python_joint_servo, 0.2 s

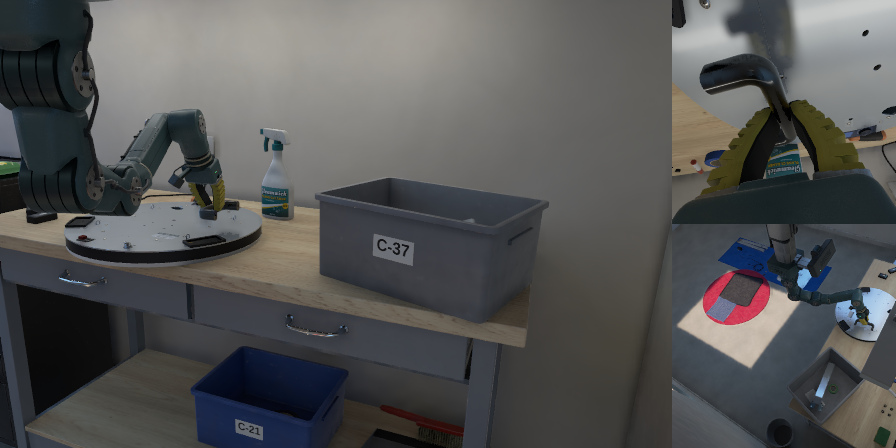R joints -20 7 54 54 -6 -91 13, 537 106 90, 41 4 -91, -10 99 -1, 12. Torso joints 347. Base. Camera -540 -649 398, 90 35 -26, 37 -93 3
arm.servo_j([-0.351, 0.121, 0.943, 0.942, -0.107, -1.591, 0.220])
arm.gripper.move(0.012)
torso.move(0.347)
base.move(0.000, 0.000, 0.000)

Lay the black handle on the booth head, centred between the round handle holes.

arm.servo_j([-0.432, 0.275, 0.854, 0.818, -0.150, -1.535, 0.338])
arm.gripper.move(0.006)
